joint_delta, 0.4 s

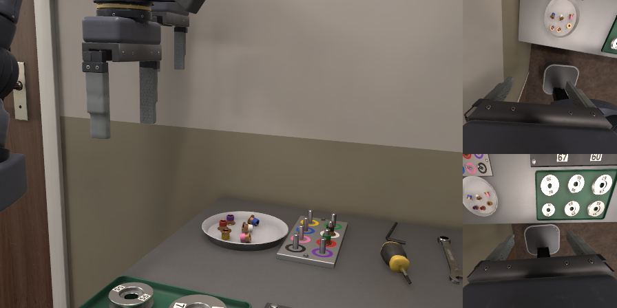R joints -24 40 11 80 -25 73 42, 482 -5 237, 0 0 -100, 0 -100 0, 110. L joints 3 5 -3 98 -20 76 -1, 394 325 295, 0 0 -100, 0 -100 0, 110. Torso joints 529. Camera 761 -518 327, -26 94 -22, 96 27 3

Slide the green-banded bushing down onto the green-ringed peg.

R500501500498500502500500 L495526502486498482522460
